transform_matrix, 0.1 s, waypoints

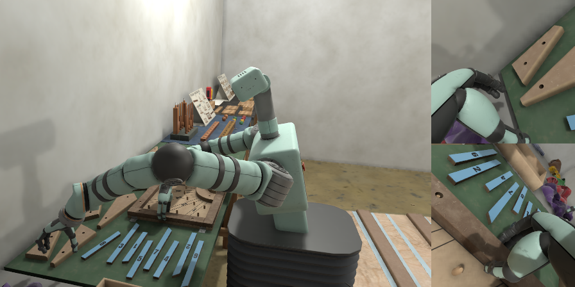R 442 83 21, 0 -1 -100, 2 100 -1, 27, tips 13 19 104, 16 58 105, 4 58 105. L 641 389 67, 0 0 -100, -99 -17 0, 68, tips 13 1 104, 18 -79 106, 3 -79 105. Base. Camera 89 1004 638, 18 -93 -32, -98 -20 4
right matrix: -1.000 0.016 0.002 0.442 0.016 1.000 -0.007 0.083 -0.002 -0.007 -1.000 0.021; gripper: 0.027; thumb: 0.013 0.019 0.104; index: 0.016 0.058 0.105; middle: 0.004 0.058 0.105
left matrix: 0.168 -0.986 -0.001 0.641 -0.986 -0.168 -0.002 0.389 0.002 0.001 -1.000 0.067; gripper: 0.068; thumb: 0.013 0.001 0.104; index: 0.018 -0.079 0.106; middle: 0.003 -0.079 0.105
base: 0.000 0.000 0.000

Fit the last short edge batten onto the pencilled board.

right matrix: -1.000 0.021 0.001 0.442 0.021 1.000 -0.010 0.083 -0.001 -0.010 -1.000 0.022; gripper: 0.014; thumb: 0.013 0.023 0.103; index: 0.016 0.055 0.105; middle: 0.004 0.057 0.105
left matrix: 0.168 -0.986 -0.001 0.641 -0.986 -0.168 -0.003 0.389 0.002 0.001 -1.000 0.068; thumb: 0.013 0.000 0.104; index: 0.018 -0.080 0.106; middle: 0.003 -0.080 0.106
